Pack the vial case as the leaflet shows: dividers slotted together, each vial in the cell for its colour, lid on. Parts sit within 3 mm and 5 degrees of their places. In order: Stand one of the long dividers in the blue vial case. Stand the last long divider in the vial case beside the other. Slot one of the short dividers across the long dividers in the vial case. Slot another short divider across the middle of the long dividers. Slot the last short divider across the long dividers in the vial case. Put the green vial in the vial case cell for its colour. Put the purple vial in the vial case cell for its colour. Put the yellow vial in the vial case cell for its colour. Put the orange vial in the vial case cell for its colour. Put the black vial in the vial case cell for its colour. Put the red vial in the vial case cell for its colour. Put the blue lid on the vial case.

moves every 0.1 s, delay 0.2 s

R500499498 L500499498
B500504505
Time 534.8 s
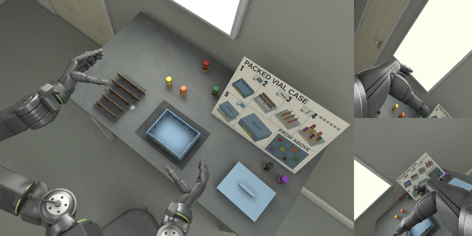C569 R507679284471528592594527521081t513490603i518589604m503590605r489590602l476588586e540654179 L451656346595520525526499403080t513510603i518411604m503411605r489410602l476412586e351675285

B499515519
B498529537
R494500504 B497541552
B496548560
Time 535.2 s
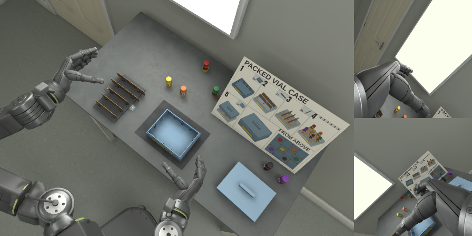C569 R503679288468528590593528525081t513490603i518589604m503590605r489590602l476588586e539654184 L445655348594521529529500404080t513510603i518411604m503411605r489410602l476412586e348675286

B496549561
B496544556
B497535546
B498522530
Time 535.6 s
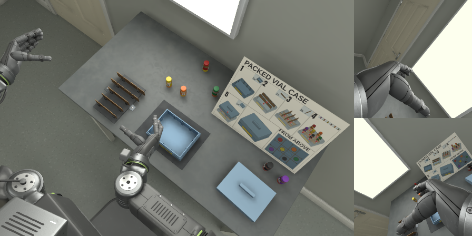C569 R471680317452529583587527541081t513490603i518589604m503590605r489590602l476588586e528654217 L403657365587520545546499411080t513510603i518411604m503411605r489410602l476412586e322675284

B499509512
L505498497
hold
hold
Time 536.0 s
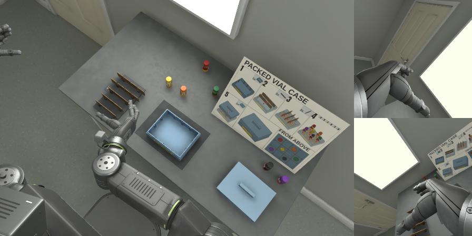C569 R457679325446528579584527547081t513490603i518589604m503590605r489590602l476588586e520654233 L386656368584520551552499415080t513510603i518411604m503411605r489410602l476412586e308674281

hold
hold
hold
hold
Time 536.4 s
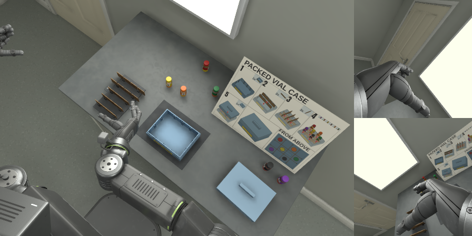C569 R458679325446528579584527547081t513490603i518589604m503590605r489590602l476588586e520654233 L387656368584520551552499415080t513510603i518411604m503411605r489410602l476412586e308675281

hold
hold
hold
hold
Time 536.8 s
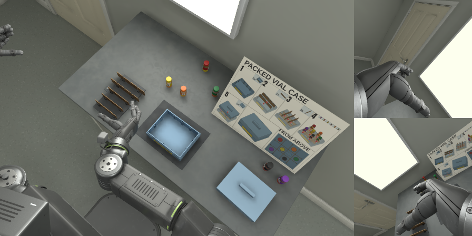C569 R459679324446528579584527547081t513490603i518589604m503590605r489590602l476588586e520654233 L387656368584520551552499415080t513510603i518411604m503411605r489410602l476412586e308675281

hold
Li501500500r500509501l500502501
Lm501500500r500536496l502520506
Li502500500m502500500r502554473l505545497
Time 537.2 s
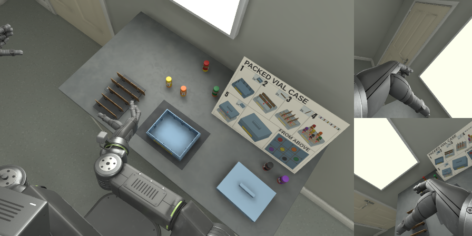C569 R458679325446528579584527547081t513490603i518589604m503590605r489590602l476588586e520654234 L387656368584520551552499415080t513510603i518411604m503411605r489410602l476412586e308675281

Lr502544457l506552473
Lr502521462l504533460
hold
Ll500500488
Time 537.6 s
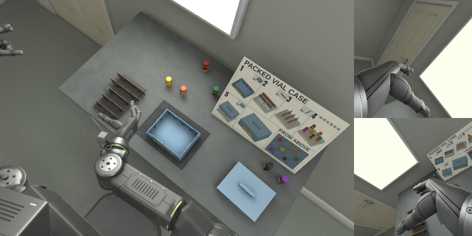C569 R458679325446528579584527547081t513490603i518589604m503590605r489590602l476588586e520654234 L387656368584520551552499415080t513510603i520411604m505411605r491466570l482465574e308675281

Li500501500r500499495l500500496
L500494498t500494501i500509501m500506500l500500498
L500487498t500489501i500514501m500512500
L501486497t500489501i500514501m500512500
